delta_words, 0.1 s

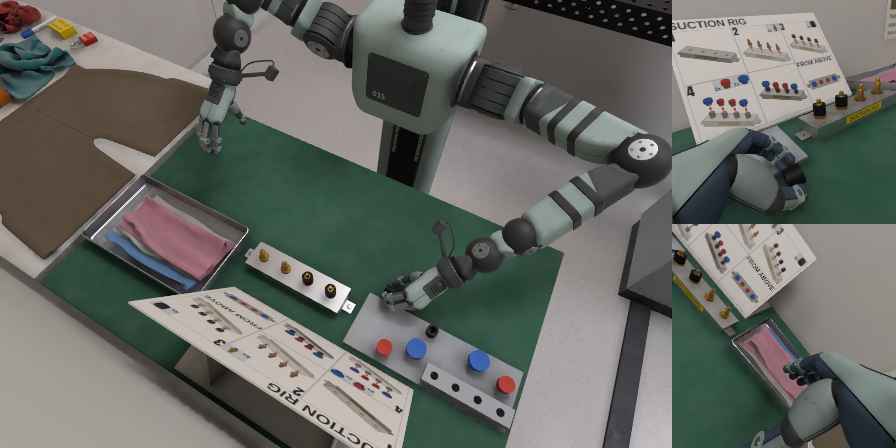R -236 626 608, 1 100 1, -50 1 -87, 81, tips 12 -11 103, 18 88 105, 4 90 105, -11 90 102. L 112 785 318, -58 77 28, 56 13 82, 24, tips 13 -21 104, 20 -58 105, 5 -58 105, -9 -33 56. Base. Camera 802, -1 85 52, 100 1 0

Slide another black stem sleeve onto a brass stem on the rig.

R right 0t500500500i500501499m500500500r500500500 L close 1t500498500i500502500m500502500r501500500 B500500500
